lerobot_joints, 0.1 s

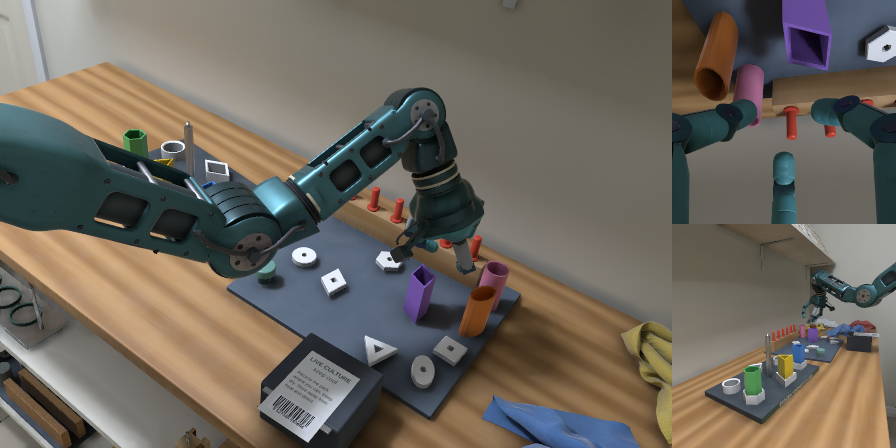R joints 21 46 73 -32 -103 -75, 635 -260 141, 49 -8 -87, 57 78 25, 47, tips 0 -32 152, 28 16 153, -28 16 153. Torso joints 686. Base. Camera -79 -485 711, 68 41 -61, 58 -81 10
{"j1.pos": 21.2, "j2.pos": 46.4, "j3.pos": 73.0, "j4.pos": -32.2, "j5.pos": -102.8, "j6.pos": -74.7, "grip.pos": 32, "thumb_x.pos": 0.0, "thumb_y.pos": -31.6, "thumb_z.pos": 152.0, "index_x.pos": 27.6, "index_y.pos": 15.9, "index_z.pos": 152.7, "middle_x.pos": -27.9, "middle_y.pos": 16.1, "middle_z.pos": 152.8, "t1.pos": 686.5, "forward.pos": 0.0, "left.pos": 0.0, "turn_left.pos": 0.0}

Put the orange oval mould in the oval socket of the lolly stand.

{"j1.pos": 24.8, "j2.pos": 50.5, "j3.pos": 62.6, "j4.pos": -32.6, "j5.pos": -97.8, "j6.pos": -67.2, "grip.pos": 32, "thumb_x.pos": 0.0, "thumb_y.pos": -31.7, "thumb_z.pos": 152.0, "index_x.pos": 27.4, "index_y.pos": 16.2, "index_z.pos": 152.8, "middle_x.pos": -27.7, "middle_y.pos": 16.4, "middle_z.pos": 152.9, "t1.pos": 686.4, "forward.pos": 0.1, "left.pos": 0.0, "turn_left.pos": 0.0}
